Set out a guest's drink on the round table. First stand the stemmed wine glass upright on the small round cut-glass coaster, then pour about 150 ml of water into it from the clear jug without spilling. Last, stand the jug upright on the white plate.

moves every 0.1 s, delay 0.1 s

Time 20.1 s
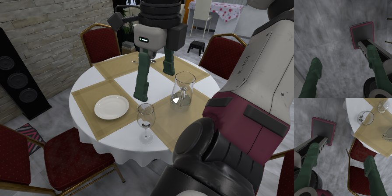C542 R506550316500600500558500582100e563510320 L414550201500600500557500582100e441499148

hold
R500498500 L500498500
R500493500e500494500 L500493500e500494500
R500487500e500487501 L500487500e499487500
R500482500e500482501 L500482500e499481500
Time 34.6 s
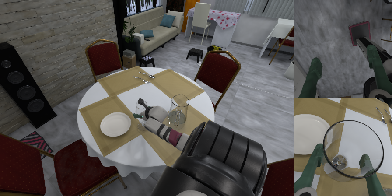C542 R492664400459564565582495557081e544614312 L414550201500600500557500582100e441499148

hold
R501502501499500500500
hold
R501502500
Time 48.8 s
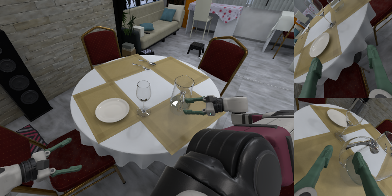C542 R545630378415540533524474593046e588578307 L430637320564545563552535422100e425588240

R484508506
R488505504
R493503503
R497502501
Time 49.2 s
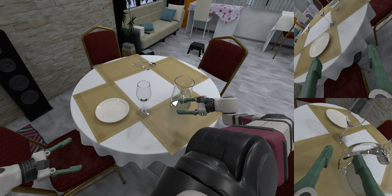C542 R539633381415541533524474593046e585582309 L430637320564545563552535422100e425588240

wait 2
R500500500500500500460
R500500500500500500460
R500500500500500500460
hold
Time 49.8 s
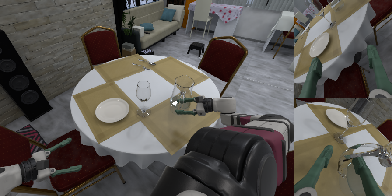C542 R539633381415541533524474593046e585582309 L430637320564545563552535422100e425588240

R500499500500500500460
R500499500500500500464
hold
hold
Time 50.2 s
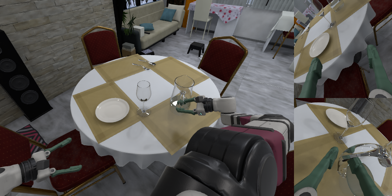C542 R539633381415541533524474593019e585582309 L430637320564545563552535422100e425588240

R500500500
hold
hold
R501498502498500500500
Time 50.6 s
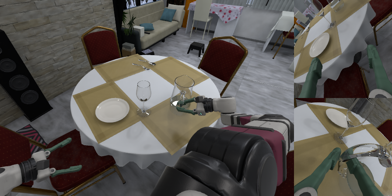C542 R539633381415541533524474593012e585582309 L430637320564545563552535422100e425588240

R501495504496500501500
R502492508494500502500
R502489511491500502500
R503487514490500503500
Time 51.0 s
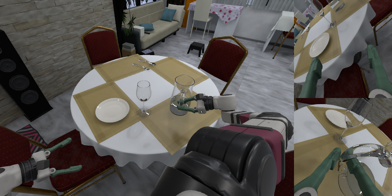C542 R539631383414541531524480595011e584582311 L430637320564545563552535422100e425588240

R503486514490500503500
R502485513490501503500
R501483511491501503500
R500481504492500502500
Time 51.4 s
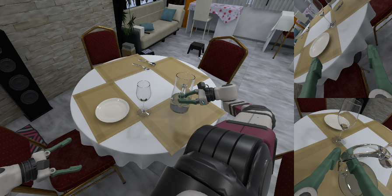C542 R540625388413542525525496597011e578582318 L430637320564545563552535422100e425588240

R499478498493499502500
R499477494496500502500
R499477492499500501500
R499480491500500500500
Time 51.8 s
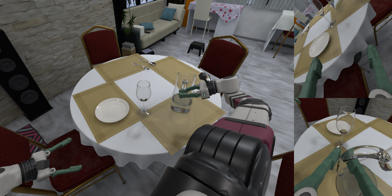C543 R540617387411542518525512596012e579575319 L430637319564545562552534422100e425588239

R499485493501500500500
R500492496
hold
hold
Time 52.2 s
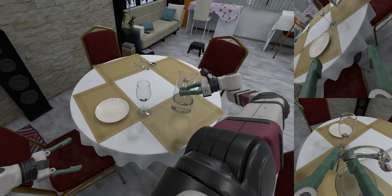C542 R540613386411542517525515596012e582571318 L430637319564545562552534422100e425588239

hold
R501495498504500498500
hold
R500494499 L500497497e502505496
